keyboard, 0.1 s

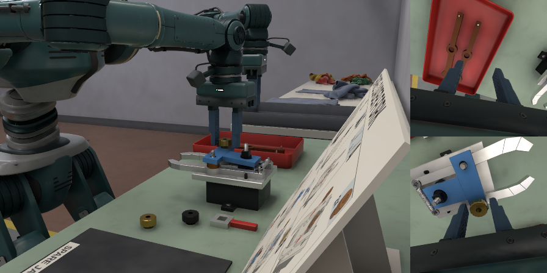R 39 190 739, 0 100 0, -87 0 50, 37. L 124 142 944, 0 100 0, -28 0 -96, 51. Base. Camera 294, 0 24 97, 100 2 0

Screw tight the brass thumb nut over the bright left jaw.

R> q13
